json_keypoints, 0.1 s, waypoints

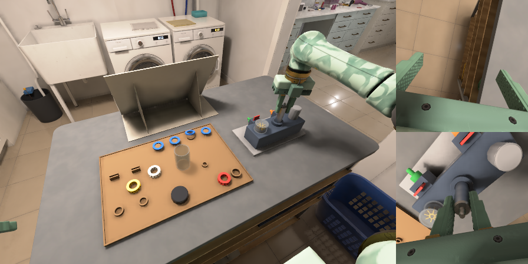R 499 -530 142, 0 0 -100, -50 -86 0, 23. L 476 363 80, 42 0 -91, 0 -100 0, 110. Base. Head -25 44. Camera 162 -35 526, 65 -30 -70, -42 -91 0
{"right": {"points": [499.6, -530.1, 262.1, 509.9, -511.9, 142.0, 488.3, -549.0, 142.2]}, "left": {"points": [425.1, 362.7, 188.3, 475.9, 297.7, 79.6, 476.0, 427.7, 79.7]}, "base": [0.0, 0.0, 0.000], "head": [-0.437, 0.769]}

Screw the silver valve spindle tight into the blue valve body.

{"right": {"points": [499.6, -529.0, 262.1, 515.2, -525.0, 141.9, 483.0, -535.9, 142.2]}, "left": {"points": [426.9, 363.9, 189.4, 476.4, 298.4, 80.3, 476.4, 428.4, 79.8]}, "base": [0.0, 0.2, 0.000], "head": [-0.434, 0.772]}
